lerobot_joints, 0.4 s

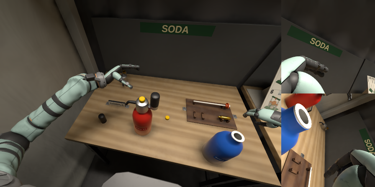R joints 9 103 -23 122 116 -18 -49, 430 -342 206, 42 -4 -91, 47 86 18, 17, tips 13 19 104, 13 60 105, 5 36 62. L joints 23 51 -15 117 104 -32 46, 475 126 308, -2 -98 -21, -98 6 -20, 81, tips 13 10 103, 18 -89 104, 3 -89 105. Torso joints 273. Base. Head 12 43. Camera 121 17 619, 65 15 -75, 21 -98 -2
{"right_j1.pos": 9.2, "right_j2.pos": 102.9, "right_j3.pos": -23.4, "right_j4.pos": 121.6, "right_j5.pos": 116.3, "right_j6.pos": -17.8, "right_j7.pos": -48.9, "right_grip.pos": 21, "right_thumb_x.pos": 13.0, "right_thumb_y.pos": 18.6, "right_thumb_z.pos": 104.4, "right_index_x.pos": 12.9, "right_index_y.pos": 59.6, "right_index_z.pos": 105.2, "right_middle_x.pos": 5.4, "right_middle_y.pos": 36.3, "right_middle_z.pos": 62.0, "left_j1.pos": 22.9, "left_j2.pos": 50.8, "left_j3.pos": -15.4, "left_j4.pos": 116.6, "left_j5.pos": 103.6, "left_j6.pos": -31.5, "left_j7.pos": 46.1, "left_grip.pos": 100, "left_thumb_x.pos": 12.7, "left_thumb_y.pos": 10.3, "left_thumb_z.pos": 103.3, "left_index_x.pos": 17.8, "left_index_y.pos": -89.0, "left_index_z.pos": 104.3, "left_middle_x.pos": 3.4, "left_middle_y.pos": -89.5, "left_middle_z.pos": 105.3, "t1.pos": 273.4, "forward.pos": 0.0, "left.pos": 0.0, "turn_left.pos": 0.0, "pan.pos": 12.1, "tilt.pos": 43.0}

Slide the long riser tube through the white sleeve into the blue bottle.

{"right_j1.pos": 24.6, "right_j2.pos": 92.6, "right_j3.pos": -34.8, "right_j4.pos": 113.8, "right_j5.pos": 81.9, "right_j6.pos": -28.0, "right_j7.pos": 4.7, "right_grip.pos": 25, "right_thumb_x.pos": 13.0, "right_thumb_y.pos": 16.6, "right_thumb_z.pos": 104.9, "right_index_x.pos": 13.1, "right_index_y.pos": 61.7, "right_index_z.pos": 105.7, "right_middle_x.pos": 5.4, "right_middle_y.pos": 36.8, "right_middle_z.pos": 62.6, "left_j1.pos": 22.9, "left_j2.pos": 50.8, "left_j3.pos": -15.4, "left_j4.pos": 116.5, "left_j5.pos": 103.7, "left_j6.pos": -31.6, "left_j7.pos": 46.0, "left_grip.pos": 100, "left_thumb_x.pos": 12.7, "left_thumb_y.pos": 10.2, "left_thumb_z.pos": 103.3, "left_index_x.pos": 17.8, "left_index_y.pos": -89.0, "left_index_z.pos": 104.3, "left_middle_x.pos": 3.4, "left_middle_y.pos": -89.4, "left_middle_z.pos": 105.3, "t1.pos": 273.4, "forward.pos": 0.2, "left.pos": -0.2, "turn_left.pos": 0.0, "pan.pos": 11.9, "tilt.pos": 43.1}
